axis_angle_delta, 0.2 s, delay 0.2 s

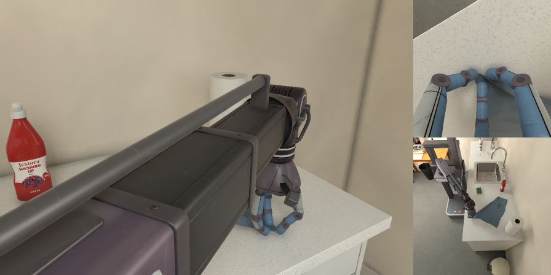R 642 376 924, 0 -1 -100, -57 82 0, 17, tips 0 -17 147, 15 8 146, -13 7 146. Camera 250 -27 1330, 48 80 -37, 86 -51 1

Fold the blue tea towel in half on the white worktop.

position: 0.5 0.9 -0.2; rotation: 0.97 0.21 0.08 0.2; gripper: 0.5; thumb: 0.0 0.7 0.1; index: -0.6 -0.2 0.1; middle: 0.5 -0.2 0.2
